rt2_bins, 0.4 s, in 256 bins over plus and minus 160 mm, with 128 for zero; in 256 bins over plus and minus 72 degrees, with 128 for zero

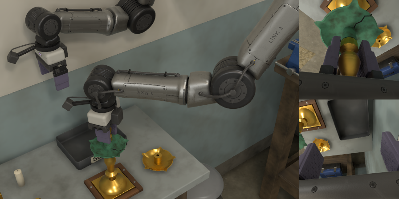R 463 -301 1123, 0 0 -100, 0 -100 0, 94. L 419 -90 1025, 0 0 -100, -84 -55 0, 29. Base. Camera 793 653 1769, -46 -65 -61, -81 59 -2

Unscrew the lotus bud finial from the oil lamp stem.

0 128 128 128 128 128 128 0 128 128 128 128 128 128 147 128 128 128
